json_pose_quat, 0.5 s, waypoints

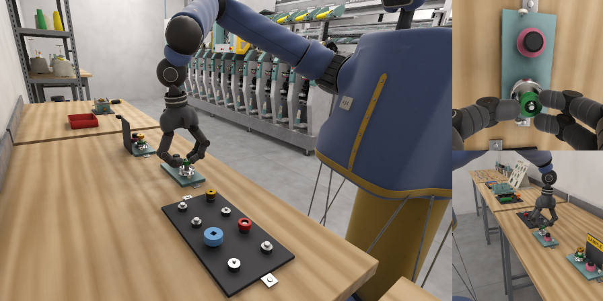R 699 -41 57, -13 -4 -99, -93 -33 14, 17, tips 0 -20 158, 15 22 161, -15 18 160. Camera 770 657 365, -25 -90 -36, -97 25 5
{"arm": {"position": [0.699, -0.041, 0.057], "rotation": [0.056, 0.816, -0.574, -0.040], "gripper": 0.017, "thumb": [0.000, -0.020, 0.158], "index": [0.015, 0.022, 0.161], "middle": [-0.015, 0.018, 0.160]}}

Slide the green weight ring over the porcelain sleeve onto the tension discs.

{"arm": {"position": [0.697, -0.041, 0.051], "gripper": 0.002, "thumb": [0.000, -0.004, 0.148], "index": [0.015, 0.006, 0.153], "middle": [-0.015, 0.007, 0.155]}}
